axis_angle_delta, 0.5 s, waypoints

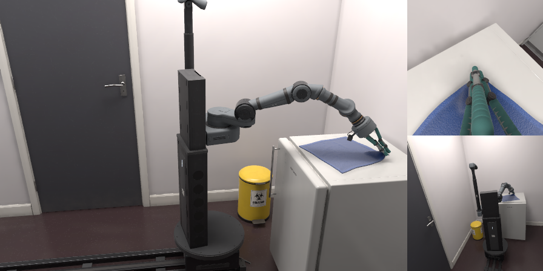R 771 -458 892, 58 -42 -70, -13 -89 43, 6. Base. Camera -541 -1755 1678, 26 88 -39, 96 -28 -1

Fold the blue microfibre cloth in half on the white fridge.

position: -2.5 -0.1 4.8; rotation: -0.38 0.44 0.81 21.5; gripper: 0.4
base: 0.0 0.0 0.0
